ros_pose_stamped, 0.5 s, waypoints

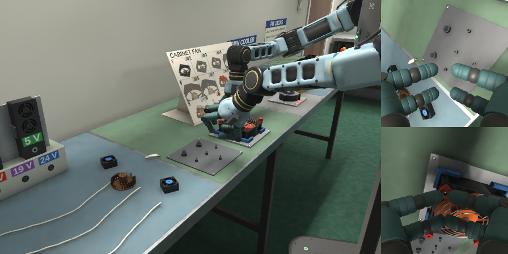R 497 -41 52, 1 13 -99, -99 13 0, 6, tips 19 -10 109, 19 12 109, -19 6 108, -19 -6 108. L 531 235 101, 53 -31 -79, -84 -13 -52, 14, tips 19 15 108, 19 -15 109, -19 -15 109, -19 15 109. Base. Camera 429 1044 462, 19 -90 -39, -98 -21 0
right_pose: {position: {x: 0.4972, y: -0.0408, z: 0.0522}, orientation: {x: -0.659, y: 0.749, z: 0.045, w: 0.048}}
right_gripper: {position: 0.0056}
right_thumb: {thumb_x: 0.0186, thumb_y: -0.0096, thumb_z: 0.1089}
right_index: {index_x: 0.0186, index_y: 0.0122, index_z: 0.1091}
right_middle: {middle_x: -0.0186, middle_y: 0.0059, middle_z: 0.1084}
right_ring: {ring_x: -0.0186, ring_y: -0.0064, ring_z: 0.1083}
left_pose: {position: {x: 0.5311, y: 0.2347, z: 0.1005}, orientation: {x: -0.681, y: 0.655, z: -0.318, w: 0.076}}
left_gripper: {position: 0.0137}
left_thumb: {thumb_x: 0.0186, thumb_y: 0.0148, thumb_z: 0.1085}
left_index: {index_x: 0.0186, index_y: -0.0151, index_z: 0.1091}
left_middle: {middle_x: -0.0186, middle_y: -0.0148, middle_z: 0.1086}
left_ring: {ring_x: -0.0186, ring_y: 0.0152, ring_z: 0.1089}
base: {forward: 0.0000, left: 0.0000, turn_left: 0.000}

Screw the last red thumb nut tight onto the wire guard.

right_pose: {position: {x: 0.5133, y: -0.0570, z: 0.0517}, orientation: {x: -0.100, y: 0.993, z: 0.005, w: 0.069}}
right_gripper: {position: 0.0000}
right_thumb: {thumb_x: 0.0186, thumb_y: 0.0014, thumb_z: 0.1009}
right_index: {index_x: 0.0186, index_y: -0.0038, index_z: 0.0971}
right_middle: {middle_x: -0.0186, middle_y: -0.0061, middle_z: 0.0975}
right_ring: {ring_x: -0.0186, ring_y: 0.0057, ring_z: 0.0974}
left_pose: {position: {x: 0.5310, y: 0.2348, z: 0.1006}, orientation: {x: -0.681, y: 0.655, z: -0.317, w: 0.076}}
left_gripper: {position: 0.0135}
left_index: {index_x: 0.0186, index_y: -0.0152, index_z: 0.1098}
left_middle: {middle_x: -0.0186, middle_y: -0.0150, middle_z: 0.1086}
left_ring: {ring_x: -0.0186, ring_y: 0.0153, ring_z: 0.1089}
base: {forward: -0.0001, left: 0.0001, turn_left: 0.000}
